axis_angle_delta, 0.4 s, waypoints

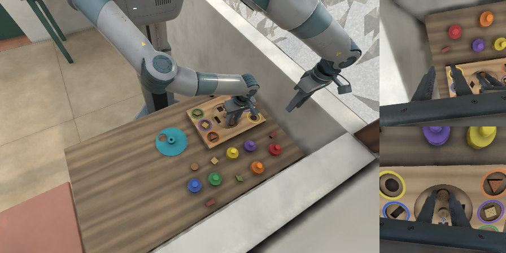R 503 242 36, 0 0 -100, -5 -100 0, 30. L 611 428 212, 0 0 -100, 10 -99 0, 38. Base. Camera 855 -150 804, -45 21 -87, 37 93 3

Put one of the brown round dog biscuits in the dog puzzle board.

right position: 0.0 0.0 0.0; gripper: 4.5
left position: 0.0 0.0 0.0; rotation: 0.99 -0.11 0.03 0.1
base: 0.0 0.0 0.0
